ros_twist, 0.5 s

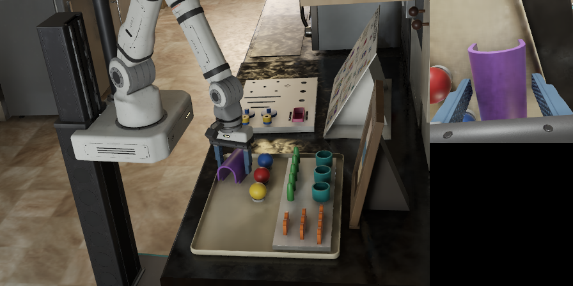R 417 -225 37, 0 0 -100, -98 21 0, 72. Base. Camera 871 -1664 939, -29 83 -48, 96 27 -11

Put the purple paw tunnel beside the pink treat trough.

twist: {linear: {x: -0.002, y: 0.001, z: -0.001}, angular: {x: 0.00, y: 0.00, z: 0.00}}
gripper: {position: 0.022}
cmd_vel: {linear: {x: 0.000, y: 0.000}, angular: {z: 0.000}}
